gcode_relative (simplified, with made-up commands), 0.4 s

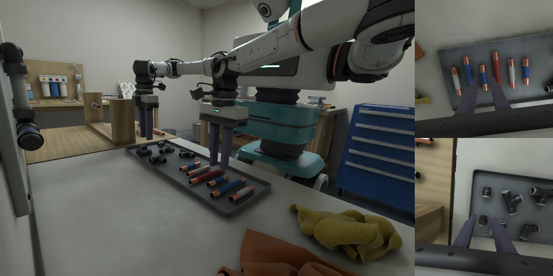R 361 -371 66, 0 1 -100, 1 100 1, 40. L 334 6 66, 0 0 -100, 2 -100 0, 30. Base. Camera 715 339 282, -68 -68 -27, -72 69 5

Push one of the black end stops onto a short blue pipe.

T1 G91 G1 X-1.4 Y0.5 Z-27.5 A-0.5 B0.0 C0.2 S39.7
T2 G91 G1 X-0.3 Y0.2 Z-28.5
